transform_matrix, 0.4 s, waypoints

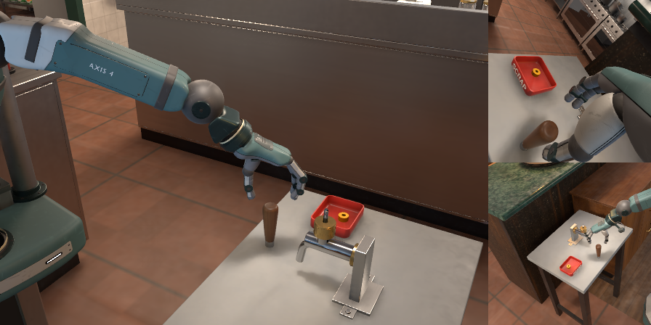R 489 409 972, 3 7 -100, 77 64 6, 68, tips 15 5 124, 23 88 126, 7 88 125. Camera 968 -238 1490, -57 66 -49, 76 65 -1
matrix: -0.640 0.768 0.028 0.489 0.768 0.637 0.067 0.409 0.033 0.064 -0.997 0.972; gripper: 0.068; thumb: 0.015 0.005 0.124; index: 0.023 0.088 0.126; middle: 0.007 0.088 0.125

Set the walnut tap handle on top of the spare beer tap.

matrix: -0.677 0.736 -0.002 0.485 0.736 0.677 -0.003 0.411 -0.001 -0.003 -1.000 0.960; index: 0.023 0.089 0.126
